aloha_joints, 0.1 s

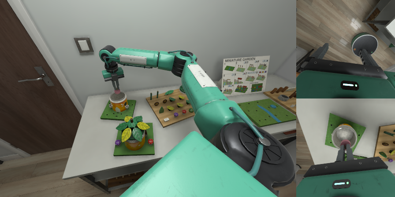R joints 92 38 -89 82 -88 93 -123, 679 -235 187, 0 0 -100, -22 -98 0, 7. L joints 31 115 -19 121 115 -91 21, 359 503 313, 0 0 -100, 0 -100 0, 110. Torso joints 601. Base. Head -38 42. Camera 120 -50 599, 58 -46 -67, -61 -79 0
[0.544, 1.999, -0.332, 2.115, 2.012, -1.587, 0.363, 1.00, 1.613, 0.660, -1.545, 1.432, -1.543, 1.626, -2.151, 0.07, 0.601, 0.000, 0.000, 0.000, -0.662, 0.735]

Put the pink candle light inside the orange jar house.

[0.545, 2.000, -0.333, 2.115, 2.012, -1.587, 0.363, 1.00, 1.601, 0.649, -1.549, 1.417, -1.555, 1.609, -2.154, 0.04, 0.601, 0.000, 0.000, 0.000, -0.662, 0.735]
